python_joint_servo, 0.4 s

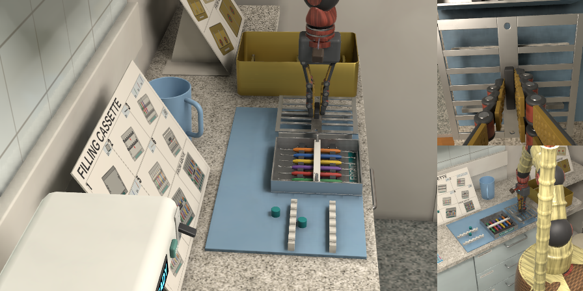R joints 39 36 31 74 1 38 66, 541 -404 67, 1 0 -100, 97 -26 1, 12. Torso joints 387. Camera 934 1060 884, -9 -85 -52, -99 13 -4
arm.servo_j([0.674, 0.630, 0.547, 1.295, 0.012, 0.661, 1.147])
arm.gripper.move(0.012)
torso.move(0.387)

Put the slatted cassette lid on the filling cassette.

arm.servo_j([0.559, 0.531, 0.568, 1.385, 0.010, 0.653, 1.263])
arm.gripper.move(0.006)
